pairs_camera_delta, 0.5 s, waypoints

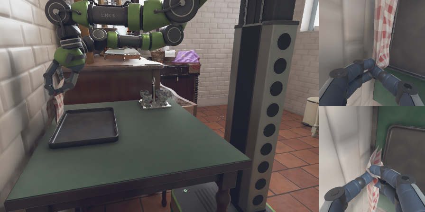R -397 -111 870, -30 94 -13, 81 33 49, 0, tips 0 -6 145, 12 4 147, -12 4 148. L -334 -49 662, -49 86 12, 83 42 36, 0, tips 0 5 146, 12 -4 147, -12 -5 146. Base. Camera 320, 0 -96 -29

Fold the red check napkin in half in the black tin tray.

R: position x=+2 y=+4 z=+3 rotation rx=+0.1 ry=+0.1 rz=+0.0 thumb thumb_x=+0 thumb_y=+33 thumb_z=-23 index index_x=+0 index_y=-25 index_z=-15 middle middle_x=+0 middle_y=-30 middle_z=-19 | L: position x=+2 y=+5 z=+1 rotation rx=+0.2 ry=+0.0 rz=-0.2 thumb thumb_x=+0 thumb_y=-34 thumb_z=-25 index index_x=+0 index_y=+29 index_z=-17 middle middle_x=+0 middle_y=+25 middle_z=-15 | base forward=+0 left=+0 turn_left=+0.0
